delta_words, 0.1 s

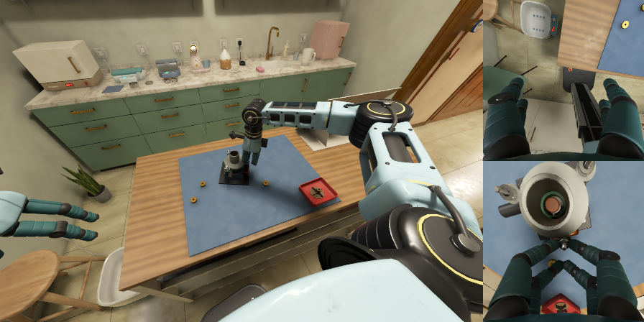R 41 481 456, -1 100 1, 31 0 95, 11, tips 19 -13 131, 19 15 130, -19 6 130, -19 -6 130. L -329 288 82, 0 100 0, 88 0 47, 112, tips 19 66 131, 19 -66 131, -19 -66 131, -19 66 131. Base. Head -28 47. Camera 584, 0 73 69, 100 0 0

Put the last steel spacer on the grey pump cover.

R right 0 ccw 1 close 2t500501500i500501500m500501500r500501500 L right 0 B500500500 E501500
